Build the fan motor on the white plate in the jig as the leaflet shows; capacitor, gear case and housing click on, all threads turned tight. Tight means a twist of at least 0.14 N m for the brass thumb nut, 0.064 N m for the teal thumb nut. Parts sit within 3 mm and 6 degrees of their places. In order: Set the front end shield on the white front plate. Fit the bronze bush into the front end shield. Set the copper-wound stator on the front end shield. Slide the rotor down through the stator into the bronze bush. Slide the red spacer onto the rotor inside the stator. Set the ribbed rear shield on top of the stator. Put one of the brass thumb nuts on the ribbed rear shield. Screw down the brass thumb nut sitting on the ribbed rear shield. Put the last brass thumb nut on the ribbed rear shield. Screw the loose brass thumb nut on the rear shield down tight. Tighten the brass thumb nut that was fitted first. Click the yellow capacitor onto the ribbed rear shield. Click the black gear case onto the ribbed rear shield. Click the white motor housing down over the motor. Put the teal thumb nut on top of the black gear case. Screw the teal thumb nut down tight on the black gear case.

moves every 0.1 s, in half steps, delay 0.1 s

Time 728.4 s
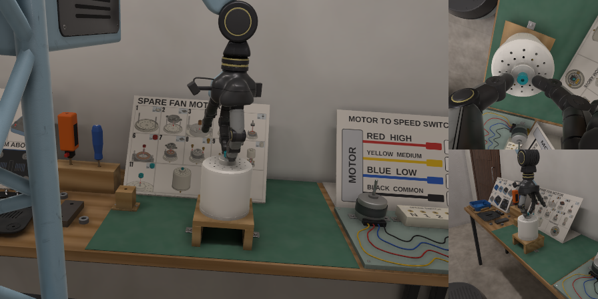C519 R511572462500600500461500592027t500474676i530624657m500524678r470622659e438413455

R497500500500414500500
R499500498500414500500
R502500499500414500500
R500500500498414501500e534478489
R500500500498412501500
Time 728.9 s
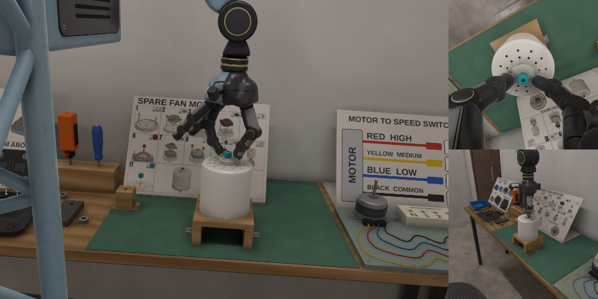C519 R510572462500600500407500536027t500474676i530624657m500524678r470622659e445408452

R500498500501412502500
R500500500501412502500
R499500498501410502500
R500500500501408502500
R502500499500406500500
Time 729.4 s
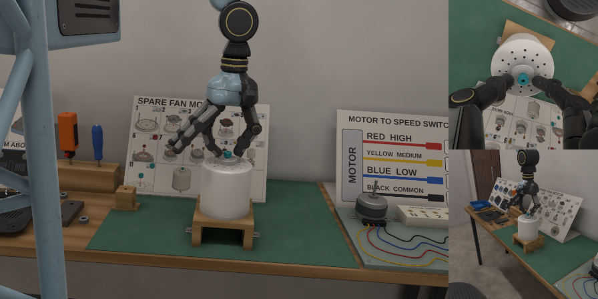C519 R510572462500600500411500455027t500474676i530624657m500524678r470622659e455402448

R500500500500404500500
R498498501501402502500
R499498498501400502500
R502500499501398502500e555480473
R500500500500394500500
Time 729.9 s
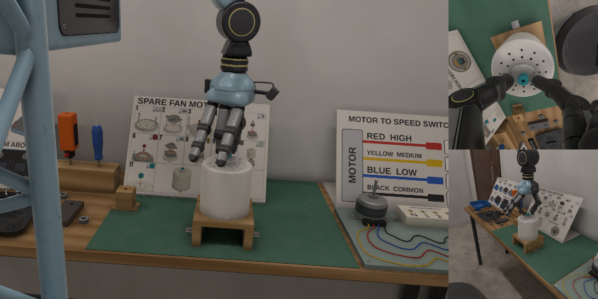C519 R510572462500600500482500402027t500474676i530624657m500524678r470622659e467397443

R500500500498392501500e553486474
R500500500500394503500
R500500500501408502500
R500500500501446502500
hold
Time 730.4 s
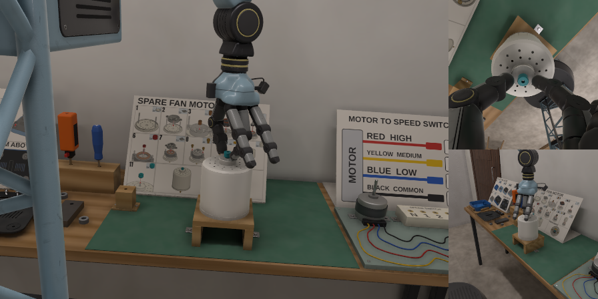C519 R511572462500600500561500421027t500474676i530624657m500524678r470622659e479394437

hold
hold
hold
R500500500500500500500
hold
R500498497
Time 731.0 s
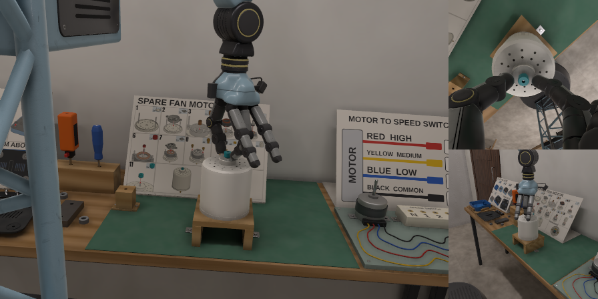C519 R510572462500600500561500421027t500474676i530624657m500524678r470622659e479394437

Re494500502
hold
R500500500
hold
hold
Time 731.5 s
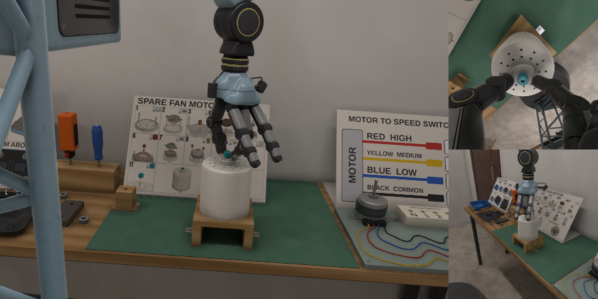C519 R511572462500600500561500421027t500474676i530624657m500524678r470622659e478394437

hold
Rt500502500m500498500r500503498
Rt500505500m500496500
hold
Rt500504500m500496500
Rt500504500m500496500
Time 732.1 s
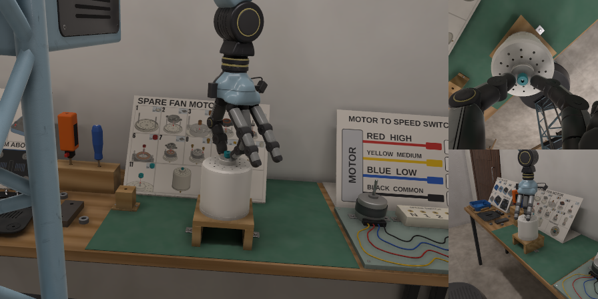C519 R511572462500600500561500421020t500477676i530624657m500520678r470624657e478394437

Rt500504500m500496500
Rt500499500m500496500
Rt500501500m500499500
Rt500503499i500496503m500496499r500496504
Ri500493506r500493506
Rt500504499i500493506m500496498r500493506
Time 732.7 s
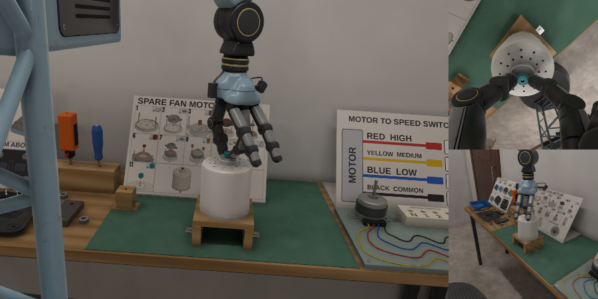C519 R511572462500600500561500421015t500479676i530621660m500517678r470622660e478394437

Ri500494505r500495504
Ri500493505r500495504
Rm500496499r500495504
Ri500496503
hold
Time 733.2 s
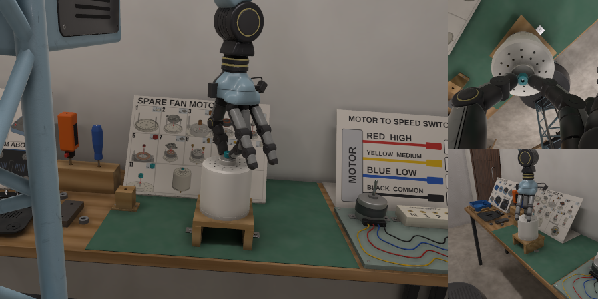C519 R511572462500600500561500421014t500480676i530612667m500517678r470613666e478394437

hold
Rr500501499
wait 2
R500500500500504500500i500499500r500498501
R500500500500516500500
R500500500500526500500
R500500500500530500500r500498501
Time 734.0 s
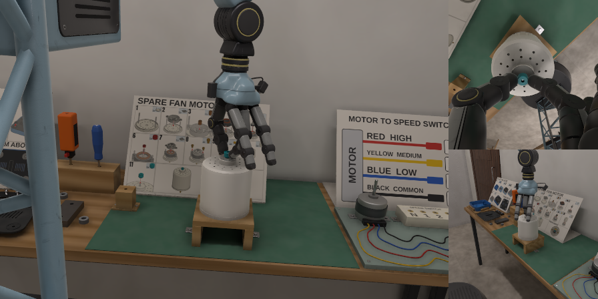C519 R511572462499600500555500416014t500480676i530610668m500517678r470612667e477395438

R502500499500532500500
R502500499500532500500
R500500500499532498500
R500500500499532498500
R500500500500530500500
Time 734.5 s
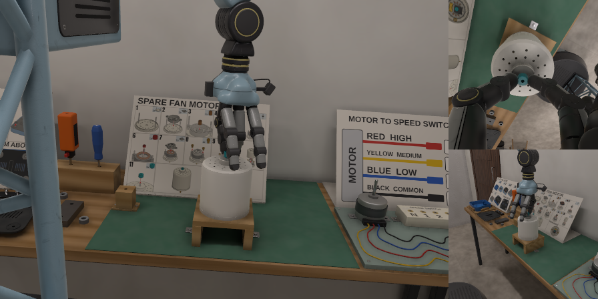C519 R511572462500600500528500404014t500480676i530610668m500517678r470610668e473396440

R502500499502530499500
R502500499500532500500
R500500500499532498500
R500500500499532498500
R500500500500530500500
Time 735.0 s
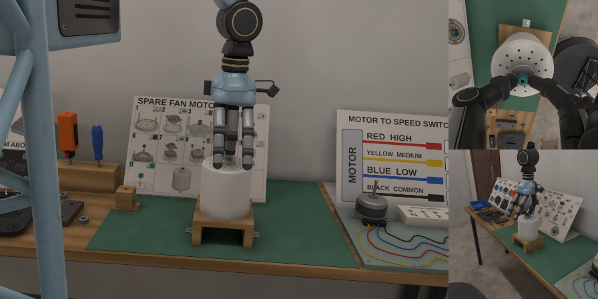C519 R511572462500600500500500400014t500480676i530610668m500517678r470610668e469397442

R502500499500530500500
R500500500500532500500
R498500501500532500500
R500500500500530500500
R500500500500526500500
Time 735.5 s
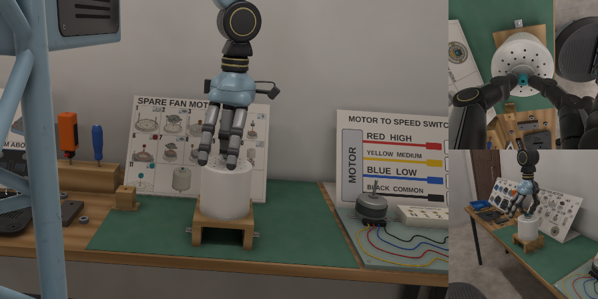C519 R511572462499600500471500404014t500480676i530610668m500517678r470610668e465398444

R500500500499516498500
hold
R500500500500500500500
hold
hold
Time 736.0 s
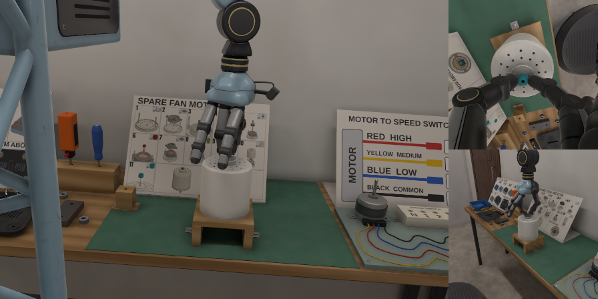C519 R511572462500600500462500408014t500480676i530610668m500517678r470610668e463399445

R500500500500508500500
R500500500500536500500
R500500500500562500500
R500500500499572498500
R500500500499572498500
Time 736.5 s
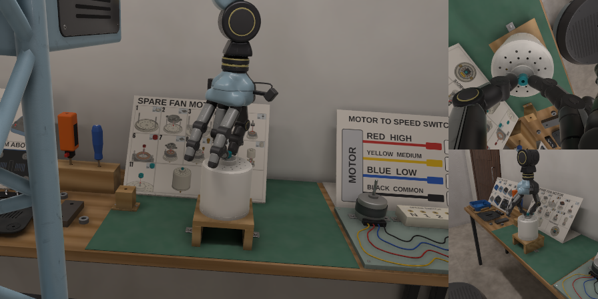C519 R510572462499600500435500424014t500480676i530610668m500517678r470610668e457401447

R500500500499572498500
R500500500500574500500
R501500502502574499500
R501500502500572497500
R500500500499572498500
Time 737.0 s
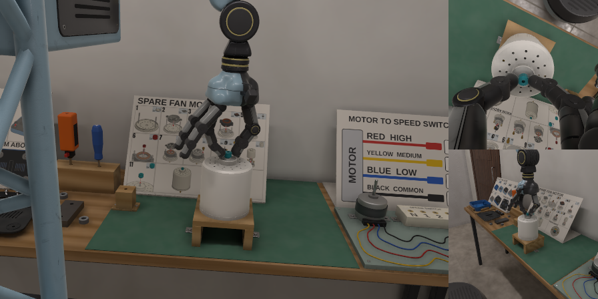C519 R510572462500600501402500481014t500481676i530610668m500518678r470610668e448406451

R500500500500572500500
R500500500500572500500m500494498
R500500500500572500500
R500500500499572498500m500495498
R501500502499574498500
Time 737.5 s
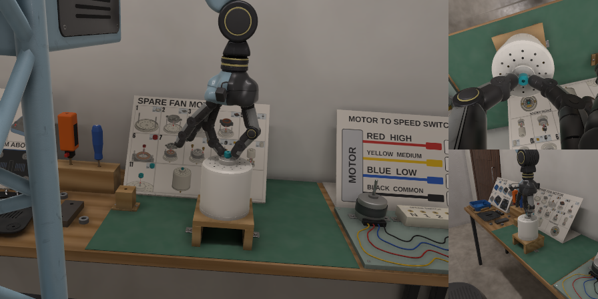C519 R510572462500600500411500546014t500481676i530610668m500518678r470610668e441411454

R500500500500574500500
R500500500500572500500
R500500500500572500500
R500500500500572500500
R500500500500574500500
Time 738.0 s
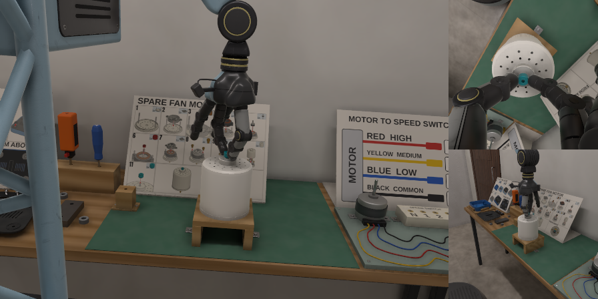C519 R510572462500600500460500592014t500480676i530610668m500517678r470610668e435415455

R500500500499574498500
R500500500499572498500
R500500500502572499500
R503500500502572499500
R503500500500572500500
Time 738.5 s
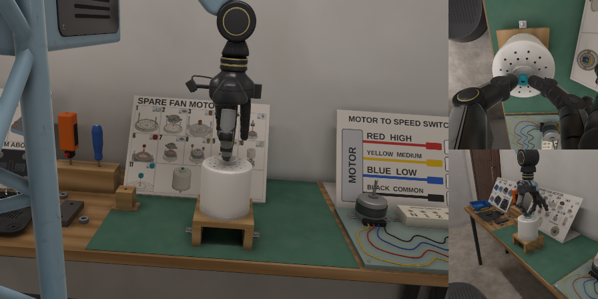C519 R510572462500600500519500598014t500480676i530610668m500517678r470610668e431418456

R500500500500560500500
R500500500500532500500
hold
hold
Rm500496499
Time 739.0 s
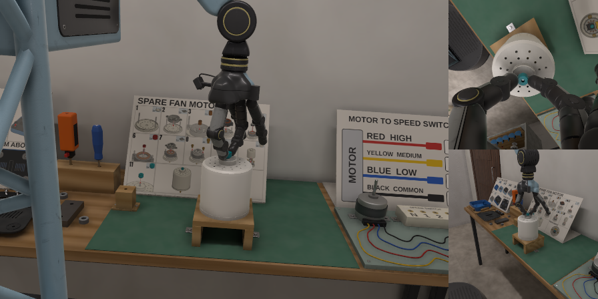C519 R510572462500600500557500582014t500480676i530610668m500517678r470610668e430420457

Rt500501500m500499500
Rt500499500m500501500
hold
Rt500499500m500501500
Rt500499500m500501500
Rt500497500m500503500
Rt500497500
Ri500503498r500503498
Ri500508494r500508494
Ri500510493m500501500r500511492
Ri500509493r500510493
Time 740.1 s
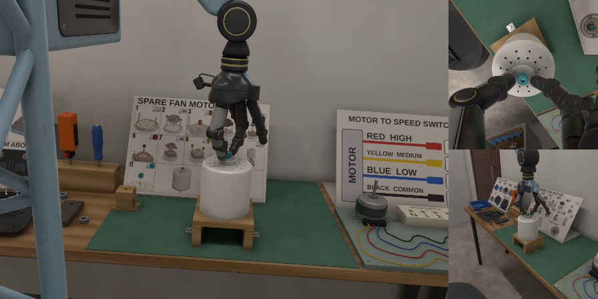C519 R510572462500600500557500582022t500476676i530615664m500521678r470615665e430420457

Ri500507495r500507495
Ri500505496r500504497
hold
Rt500499500m500501500
Rt500498500i500503498m500502500
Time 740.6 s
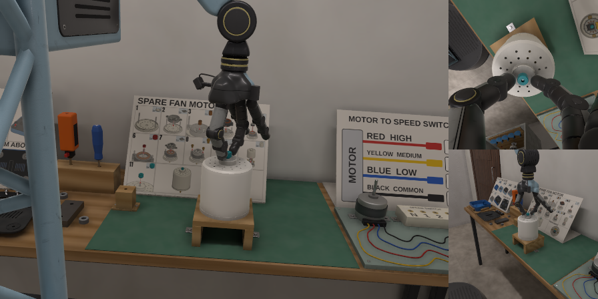C519 R510572462500600500557500582023t500476676i530622659m500522678r470624658e430420457

hold
Ri500502498r500501499
hold
hold
R500500500500496500500
R500500500500468500500e541464488
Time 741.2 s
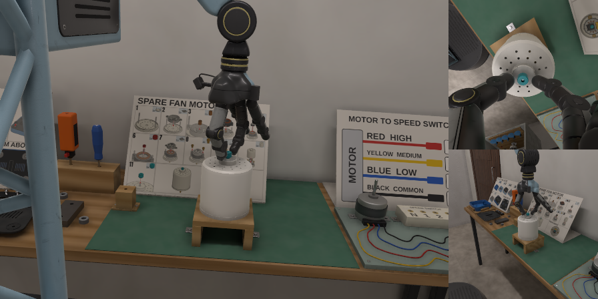C519 R510572462500600500556500583026t500474676i530625657m500524678r470623658e430420457

R500500500500434500500e576436477
R503498500501416502500e569444478
R500498500500412500500
R496500501500412500500
R497500500500412500500e531478488
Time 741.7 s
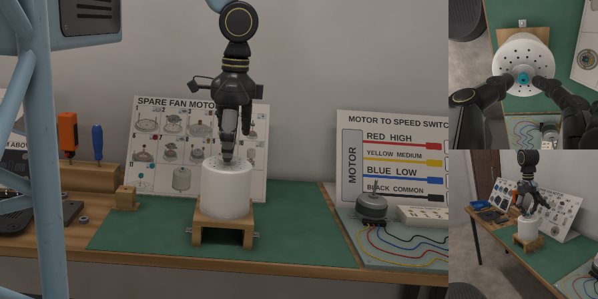C519 R510572462500600500496500600026t500474676i530625657m500524678r470623658e443409453

R502500499498412501500
R502498499500412500500
R497500500501410502500
R497500500501410502500e542478483
R502500499500408500500e544478481
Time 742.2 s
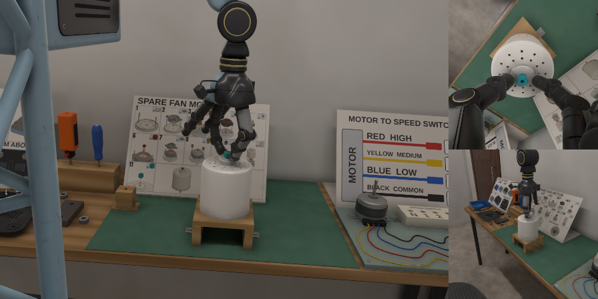C519 R510572462500600501424499565026t500474676i530625657m500524678r470623658e453403449

R502500499500406500500
R498500501500404500500
R500500500498402501500e550480479
R500500500498424501500
R500498500501462502500
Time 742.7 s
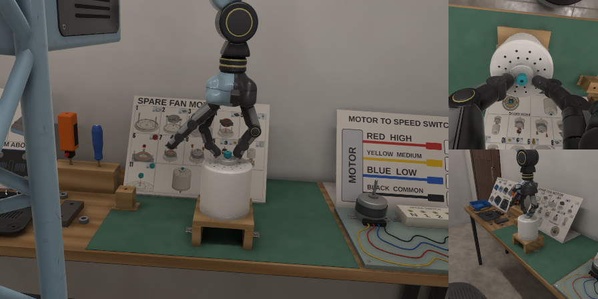C519 R510572462500600500401500483026t500474676i530625657m500524678r470623658e465398444

hold
hold
hold
hold
R504500499498502504500
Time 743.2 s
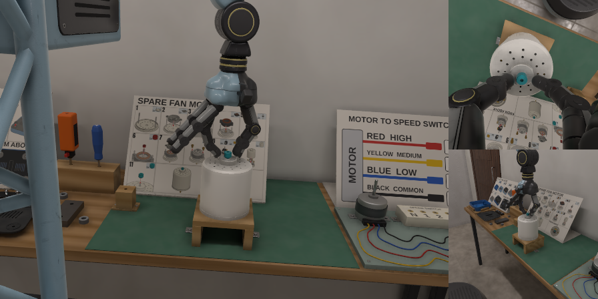C519 R510572462500600500403500474026t500474676i530625657m500524678r470623658e466397443

R504500499496500508500
R504500499498500507500
hold
R500500500
hold
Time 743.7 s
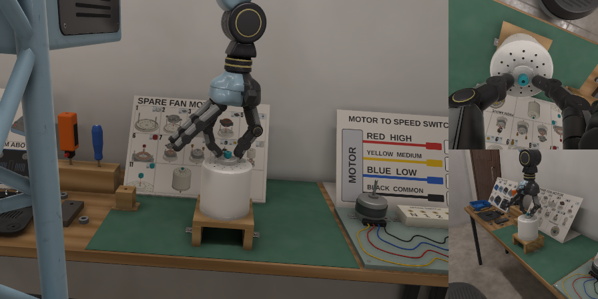C519 R510572462496600499403496474026t500474676i530625657m500524678r470623658e467399444

hold
hold
hold
Rt500504500m500496500
Rt500506500m500495500
